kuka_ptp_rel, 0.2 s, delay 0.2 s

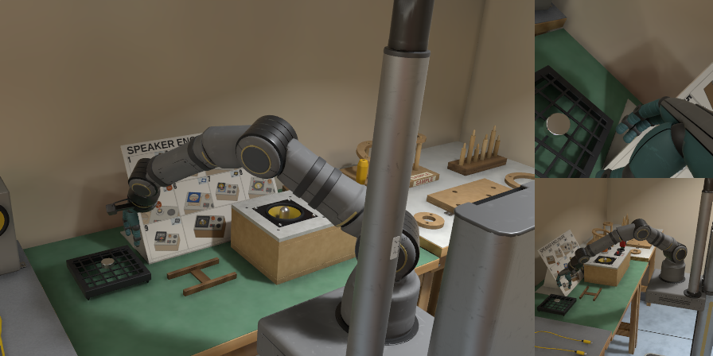R joints -42 51 -18 73 -19 31 55, 600 247 100, -1 -1 -100, 99 -15 0, 43, tips 13 11 104, 20 68 105, 5 67 106. Torso joints 577. Base. Camera -491 657 729, 75 -54 -38, -57 -82 5

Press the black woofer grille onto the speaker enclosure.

PTP_REL {A1 0.10, A2 1.66, A3 0.52, A4 -2.52, A5 0.14, A6 0.50, A7 -0.58}
GRIP(43.6)
